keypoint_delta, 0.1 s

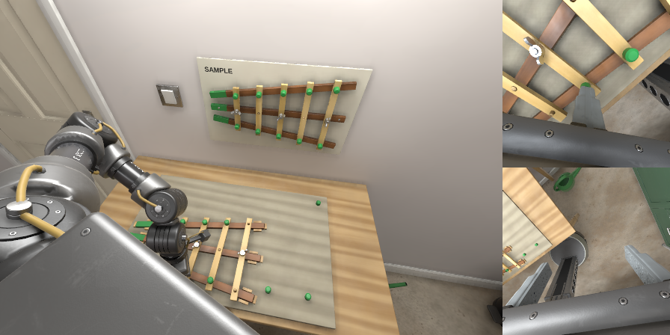R 519 242 65, 0 100 0, 84 0 -54, 110. L -201 714 248, 0 100 0, 30 0 -95, 0. Base. Head 33 47. Camera 781, 0 73 69, 100 0 0

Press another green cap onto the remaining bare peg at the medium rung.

R500500500 L500509500501500496499500504 B500500500
